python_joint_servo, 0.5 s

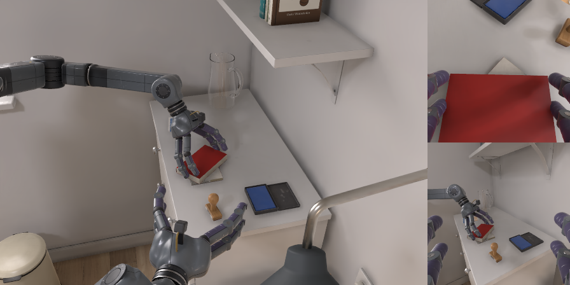R joints -9 53 19 123 124 -52 38, 607 -221 261, 47 88 -7, 88 -47 -4, 151, tips 22 -87 176, 22 87 176, -22 87 176, -22 -87 176. L joints 53 59 -59 88 -91 56 -121, 713 199 46, 37 -44 -82, -77 -64 0, 138, tips 22 78 176, 22 -78 176, -22 -84 174, -22 84 174. Torso joints 720. Camera 495 -802 867, 19 78 -59, 97 -24 0
right.servo_j([-0.159, 0.922, 0.337, 2.149, 2.166, -0.913, 0.661])
right.gripper.move(0.151)
right.move_thumb(0.022, -0.087, 0.176)
right.move_index(0.022, 0.087, 0.176)
right.move_middle(-0.022, 0.087, 0.176)
right.move_ring(-0.022, -0.087, 0.176)
left.servo_j([0.924, 1.034, -1.028, 1.542, -1.583, 0.984, -2.114])
left.gripper.move(0.138)
left.move_thumb(0.022, 0.078, 0.176)
left.move_index(0.022, -0.078, 0.176)
left.move_middle(-0.022, -0.084, 0.174)
left.move_ring(-0.022, 0.084, 0.174)
torso.move(0.720)

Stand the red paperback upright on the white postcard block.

right.servo_j([-0.161, 0.921, 0.339, 2.150, 2.166, -0.914, 0.661])
left.servo_j([0.925, 1.035, -1.028, 1.544, -1.584, 0.986, -2.111])
left.gripper.move(0.151)
left.move_thumb(0.022, 0.089, 0.174)
left.move_index(0.022, -0.093, 0.173)
left.move_middle(-0.022, -0.052, 0.182)
left.move_ring(-0.022, 0.052, 0.182)
